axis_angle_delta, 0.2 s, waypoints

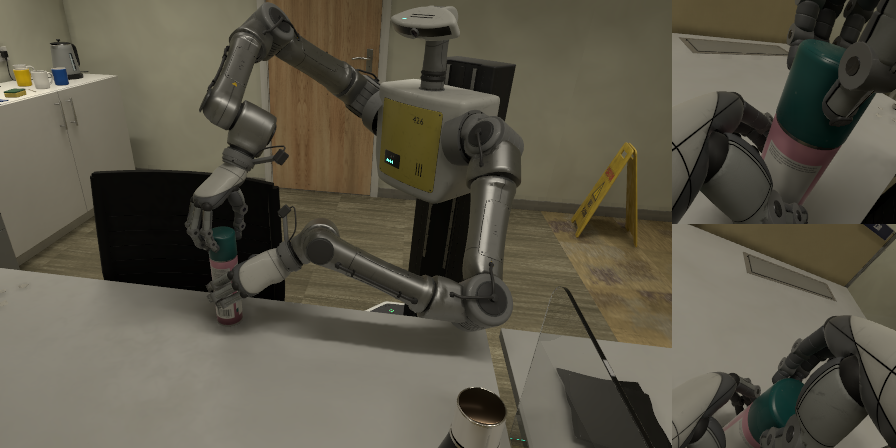R 697 81 203, -1 4 -100, 98 18 0, 46, tips 13 16 134, 25 75 135, 7 82 135, -12 77 131. L 698 68 91, 28 -73 -62, -94 -35 0, 49, tips 13 -17 134, 25 -80 135, 7 -83 135, -11 -81 131. Camera 981 834 638, -53 -71 -45, -81 59 3

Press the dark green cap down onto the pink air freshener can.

right position: 0.0 0.0 0.3; rotation: 0.93 -0.16 0.33 0.2; gripper: 3.0; thumb: 0.4 4.2 -1.2; index: -0.3 -2.1 -0.7; middle: 0.0 -1.4 -0.4; ring: 0.1 -0.6 -0.1
left position: 0.0 0.0 0.0; gripper: 3.4; thumb: 0.3 -4.1 -1.2; index: -0.2 2.3 -0.6; middle: 0.0 1.3 -0.3; ring: 0.0 0.7 -0.1
